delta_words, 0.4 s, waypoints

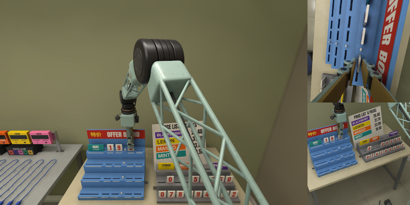R -156 592 798, 0 100 0, 0 0 100, 18. Base. Camera 857, 0 34 94, 100 0 0

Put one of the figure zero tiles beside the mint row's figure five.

R right 32 up 38 near 15 tipaway 0 B500500500
